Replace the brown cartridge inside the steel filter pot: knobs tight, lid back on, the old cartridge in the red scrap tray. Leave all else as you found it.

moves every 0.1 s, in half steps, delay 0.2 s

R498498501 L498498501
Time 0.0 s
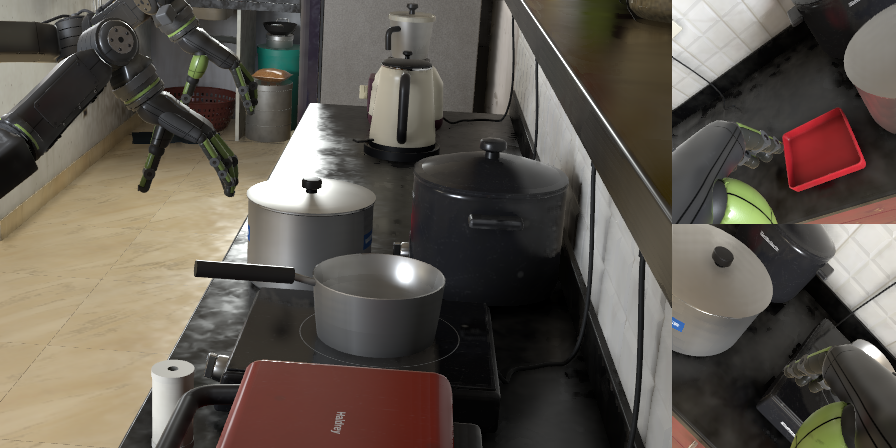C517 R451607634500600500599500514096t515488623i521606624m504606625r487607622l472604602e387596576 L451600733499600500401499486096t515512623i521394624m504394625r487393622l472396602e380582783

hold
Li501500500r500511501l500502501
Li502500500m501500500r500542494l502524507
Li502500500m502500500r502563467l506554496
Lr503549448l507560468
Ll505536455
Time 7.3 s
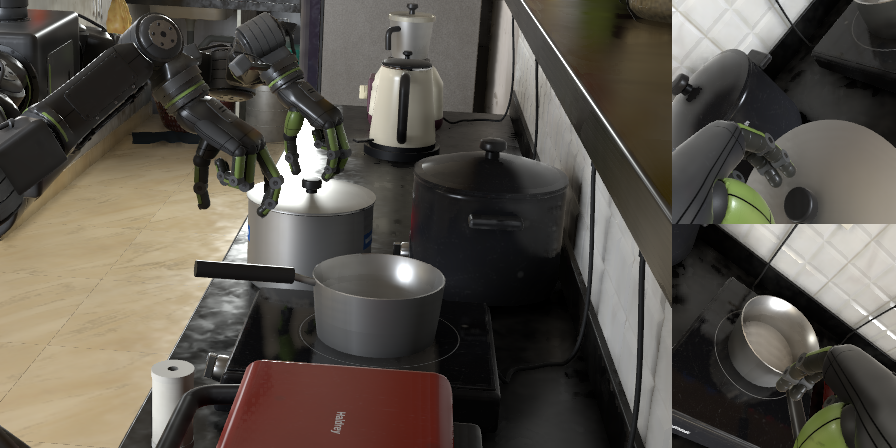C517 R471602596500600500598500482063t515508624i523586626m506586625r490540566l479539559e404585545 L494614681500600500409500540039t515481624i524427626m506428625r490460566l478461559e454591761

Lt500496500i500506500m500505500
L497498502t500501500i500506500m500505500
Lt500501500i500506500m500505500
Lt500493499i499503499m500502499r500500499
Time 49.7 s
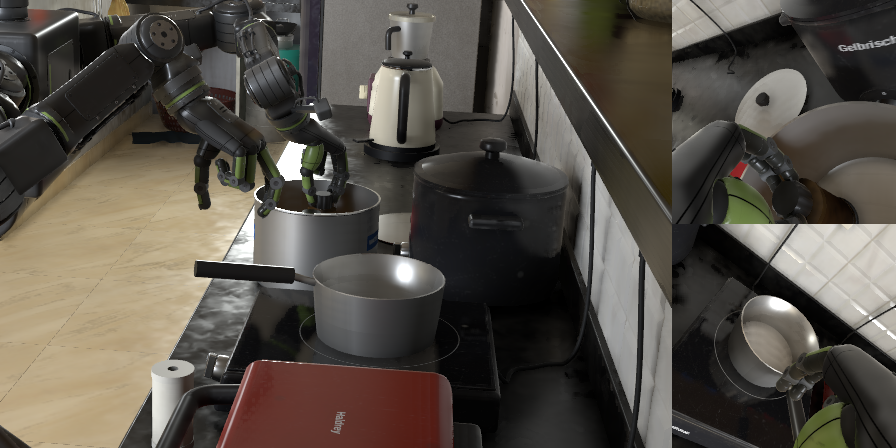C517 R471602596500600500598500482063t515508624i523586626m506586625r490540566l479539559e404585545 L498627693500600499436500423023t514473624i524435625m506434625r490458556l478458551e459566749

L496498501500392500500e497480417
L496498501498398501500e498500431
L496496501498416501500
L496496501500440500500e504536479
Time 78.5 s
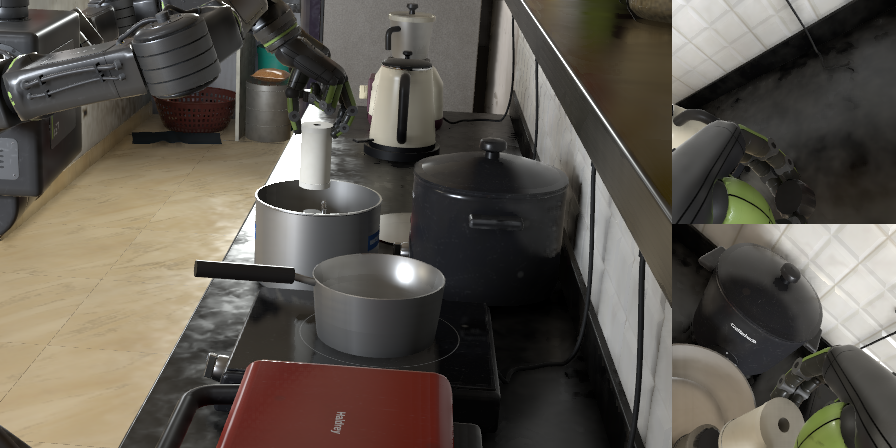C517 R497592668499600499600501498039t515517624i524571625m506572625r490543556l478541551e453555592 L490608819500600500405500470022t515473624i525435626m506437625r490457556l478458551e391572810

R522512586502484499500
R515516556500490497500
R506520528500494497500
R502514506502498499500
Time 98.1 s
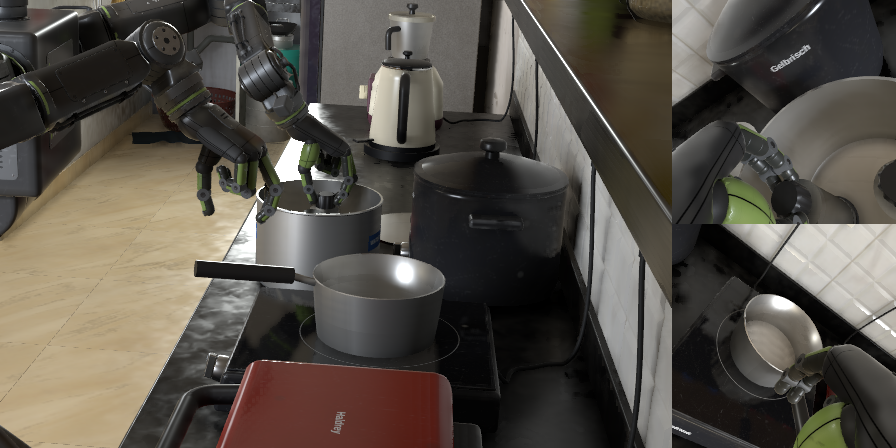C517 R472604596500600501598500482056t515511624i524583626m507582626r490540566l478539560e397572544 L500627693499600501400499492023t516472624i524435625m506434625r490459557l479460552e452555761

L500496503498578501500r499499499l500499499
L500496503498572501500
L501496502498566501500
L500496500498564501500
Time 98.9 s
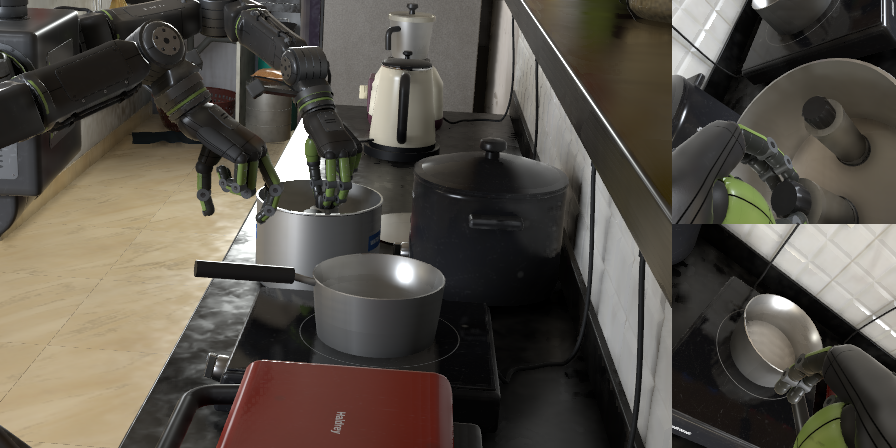C517 R472604596500600500598500482056t515511624i524583626m507582626r490540566l478539560e397572543 L500627693501600501458500591023t516472624i524435625m506434625r490458556l478458551e448570776

L497496500501602502500
L496496498501608502500
L496496498501602502500
L496496498501582502500
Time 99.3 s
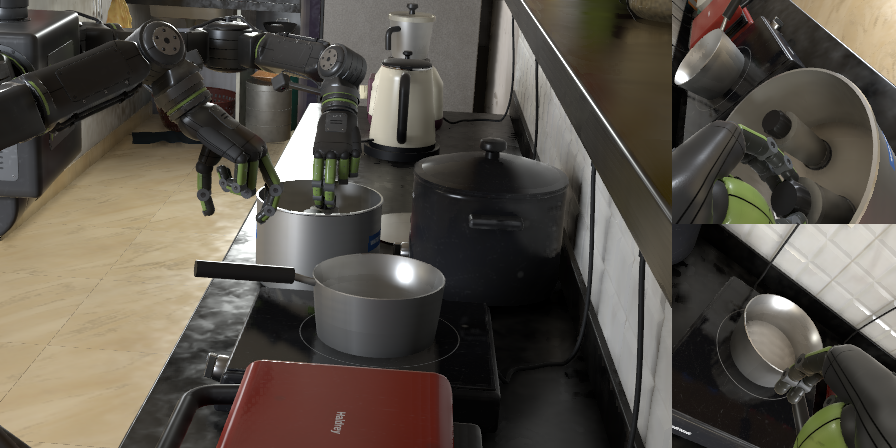C517 R472604596500600500598500482056t515511624i524583626m507582626r490540566l478539560e397572544 L500627693500600500525500597023t515472624i524435625m506434625r490457556l478458551e455580763

L496496498501556502500
L494496499500530500500
hold
hold
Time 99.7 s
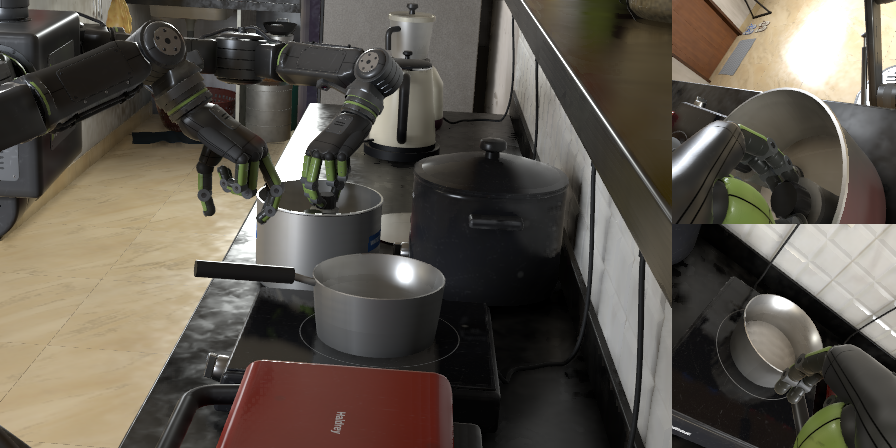C517 R472604596500600500598500482056t515511624i524583626m507582626r490540566l478539560e397572544 L500627693500600500568500573023t515473624i524436625m506434625r490457556l478458551e459581751

L497494500t500481494i499506498m500508497
L499494498503498500500t500491498i499503499m500504499
L500494497503492500500t500501500i500499500m500499500
L499494498500484500500t500503500i500498500m500498500
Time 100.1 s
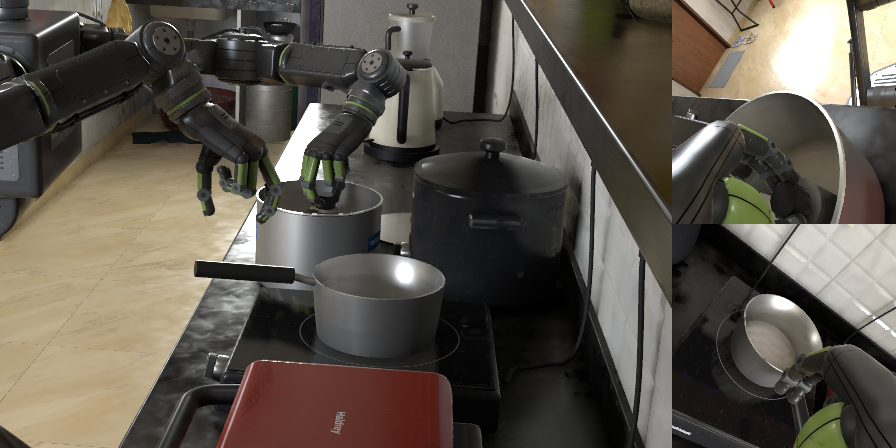C517 R472604596500600500598500482056t515511624i524583626m507582626r490540566l478539560e397572543 L500627693500600499572500570023t514473624i524436625m506434625r490457556l478458551e459581750

L497494500499464498500t500504500i500496500m500496500e492498536
L498498501500442500500t500507500i500491500m500492500r500501502l500501501
L499500506500414500500t501506500r500500504l501502505e471498582
L499502506499394498500t501503500r500501504l500501504
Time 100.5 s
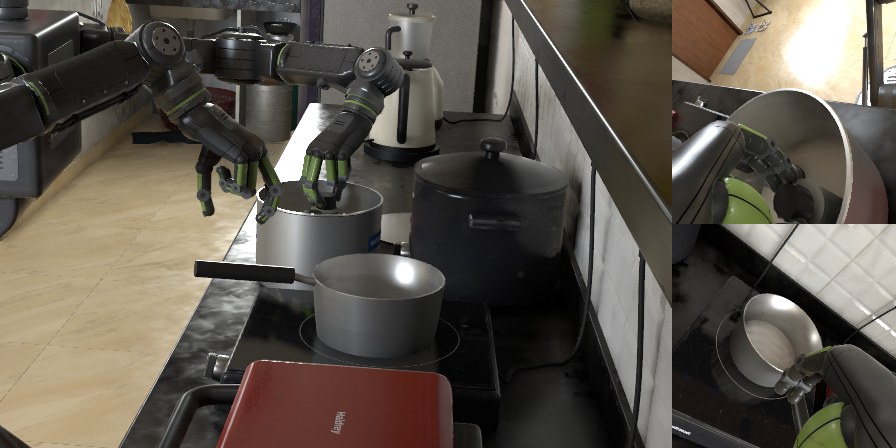C517 R472603595500600501598500482056t515511624i524583626m507582626r490540566l478539560e397571543 L500626692500600500557500582032t514478624i524432625m506431626r490457556l478458551e457580757

L498496504499396498500t501500500i500499500r500503504l501502504e460474583
L497494502497408500500m501500500r500503504l501502503e466460561
L498498501497414500500l501501503
L498498501499420498500r500500502
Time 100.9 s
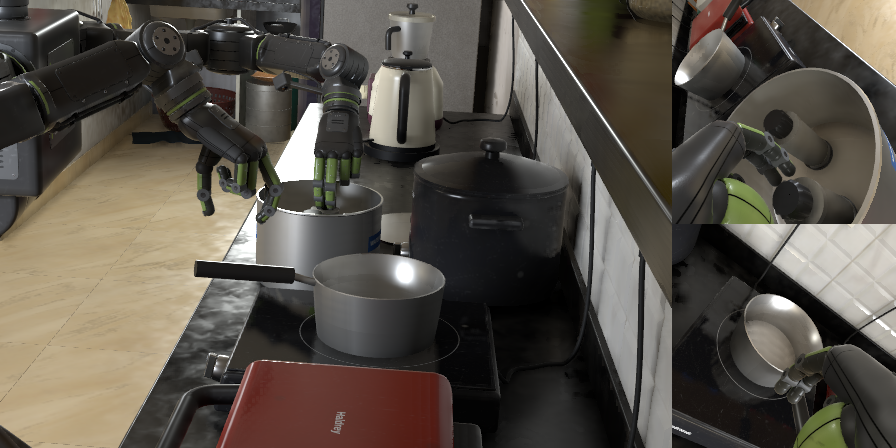C517 R472604596500600500598500482056t515511624i524583626m507582626r490540566l478539560e397572543 L500626693500600501497499600042t515482624i524425625m506425626r490459561l478460555e451578771

L498498501499424498500r500500502e488458511
L497496500497426500500l500500501e495478504
L497498502497422500500r500499502l500500501
L500498503500416500500
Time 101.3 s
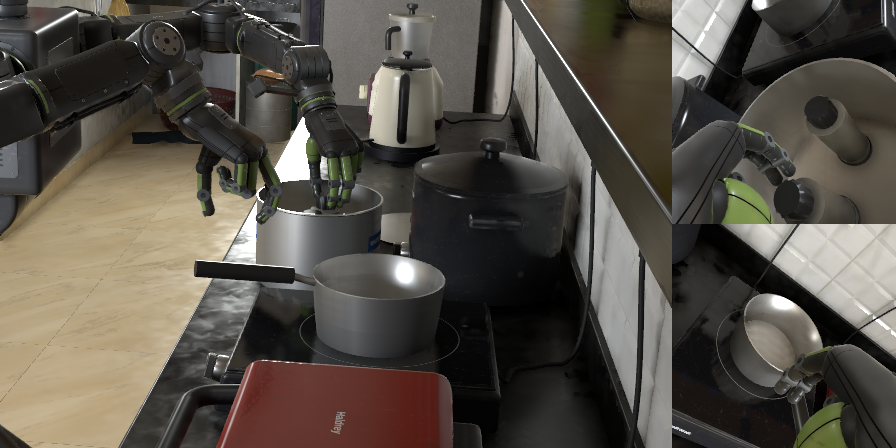C517 R472604596500600501598500482056t515511624i524583626m507582626r490540566l478539560e397572543 L500626693500600501442500581041t515482624i524425625m507425626r490460564l479461558e447569777

L498498501500410500500
L498498501500402500500
L498496501499390498500
L498494501499384498500e541494409
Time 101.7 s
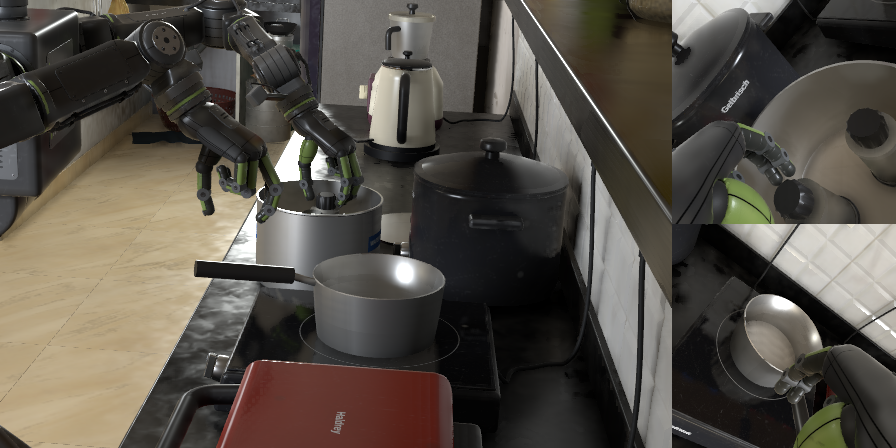C517 R472604596500600500598500482056t515511624i524583626m507582626r490540566l478539560e397572544 L500627693500600500406500534041t515482624i524425625m507425626r490460566l478461559e449568773

L498490501500382500500
L497486502501382502500e531482392
L496488501500382503500e520460390
L496492501501382502500e510454390
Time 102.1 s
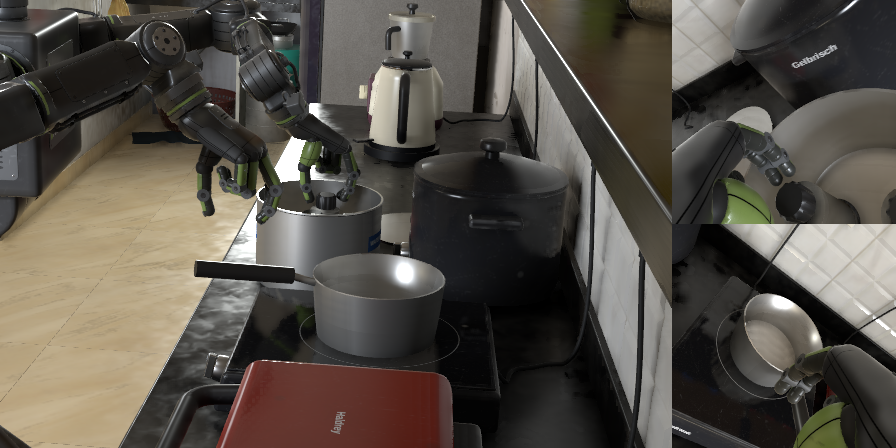C517 R472604595500600500598500482056t515511624i524583626m507582626r490540566l478539560e397572544 L500626693501600499411500454041t515482624i524425625m507425626r490460566l478461559e457567756

L494496502501380502500e502462393
L494502502501382502500e498480404
L498506501500390500500
L498508501499412498500e508546457
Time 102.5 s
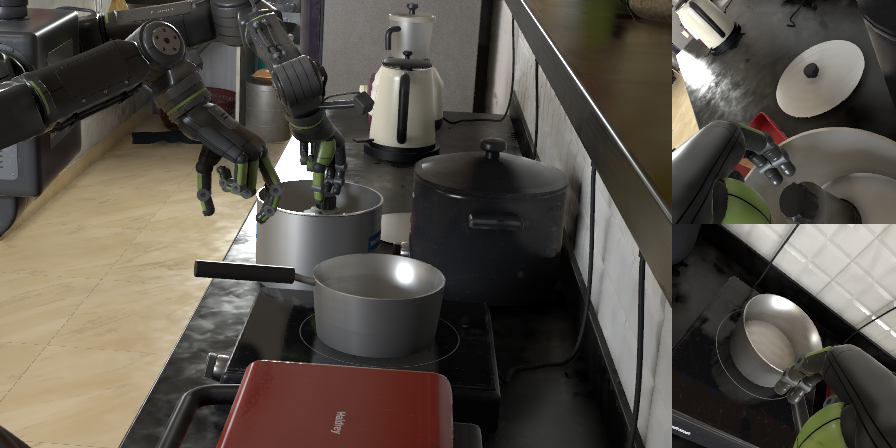C517 R472604595500600500598500482056t515511624i524583626m507582626r490540566l478539560e397572544 L500624693500600500478500402041t515482624i524425625m507425626r490460566l478461559e460559734

L497510502498440501500e505542476
L497504502498470501500e501518484
hold
hold
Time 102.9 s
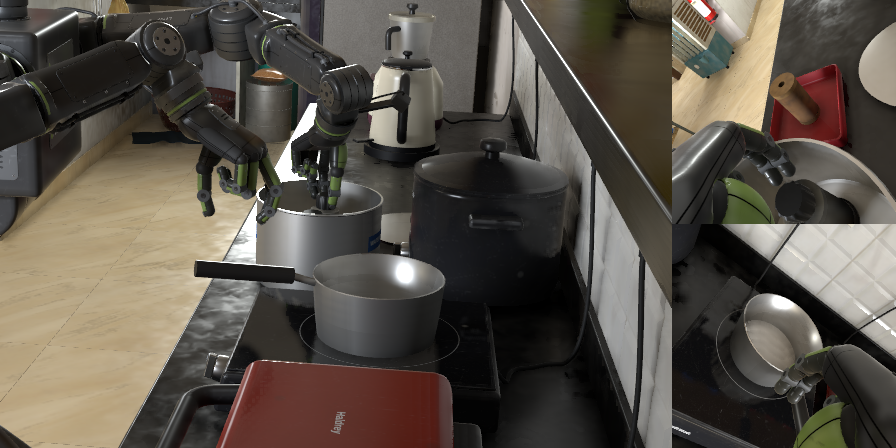C517 R472604596500600500598500482056t515511624i524583626m507582626r490540566l478539560e398572544 L500626693500600500542500409041t515482624i524425625m507426626r490460566l478461559e460565723

hold
L500500503t500491500i500508500m500509500
L502502503500502500500t500488500i500511500m500513500
L501502502502508499500t500488500i500511500m500513500
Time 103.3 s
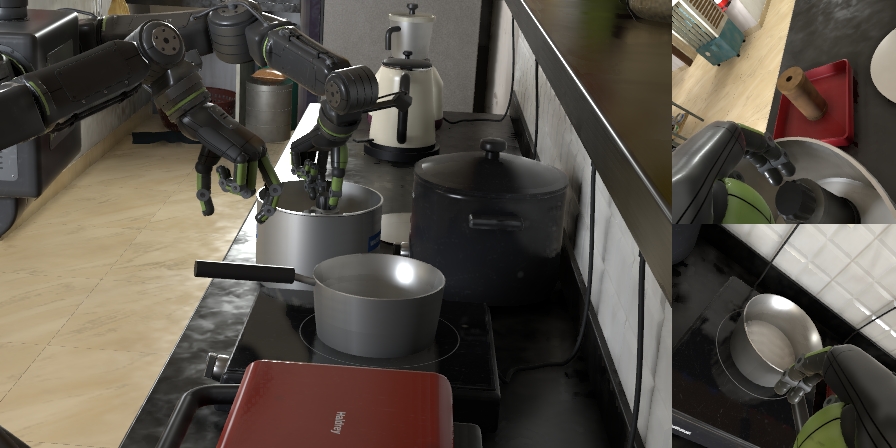C517 R472604595500600501598500482056t515511624i524583626m507582626r490540566l478539560e397572544 L500626692500600500546500411041t515482624i524425625m507426626r490460566l478461559e460565723

L500500503502516499500t500501499i500505500m500503499
L500500503500532500500t501495498i499501499m499504498e501500514
L500500503500550500500t501486496i499505498m499507496r500500497l501499498
L498498501500576500500t502477494i499508497m499510496
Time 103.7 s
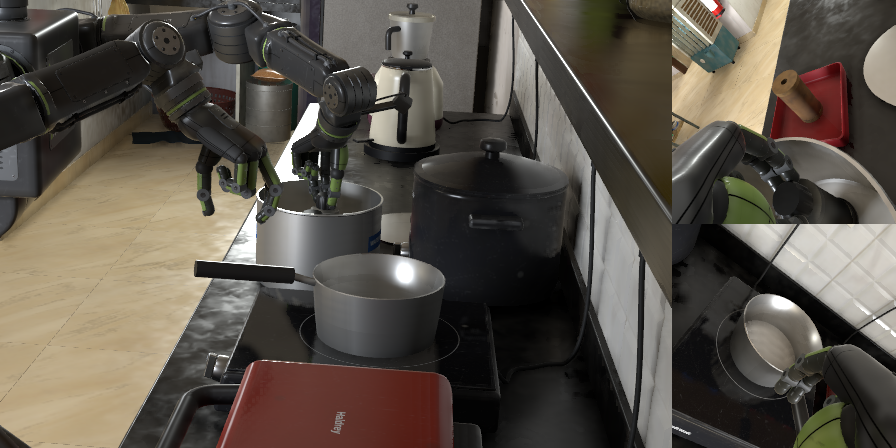C517 R472604596500600501598500482056t515511624i524583626m507582626r490540566l478539560e397572544 L500627693500600501541500409025t515475625i524434626m507435627r490460566l478461559e460565723

L498498501500596500500t502477494i499509498m500511496r500500497l501499497
L500496503500604500500r500500497
L500496503500606500500t501479493i498510497r500500497l500500498e489468566
L500498503500606500500r500500497l500500498
